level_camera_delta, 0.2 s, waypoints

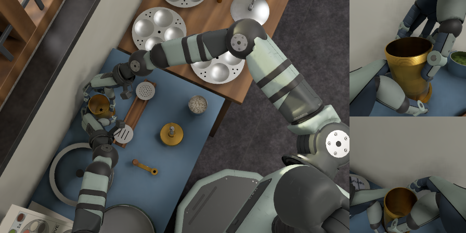R -209 1186 323, -22 79 -57, -93 1 36, 59, tips 12 -1 104, 20 69 105, 6 72 106, -9 34 56. L -207 1256 316, 29 74 60, 90 -1 -43, 64, tips 13 0 105, 20 -77 106, 6 -77 105, -9 -36 46. Base. Camera 1272, 1 97 23, 100 -1 0

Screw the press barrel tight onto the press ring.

R501501499500551500495t501501500i500495500m500495500r500500501 L500501500500500499485t502460494i497519500m500520497r500500500 B500500500
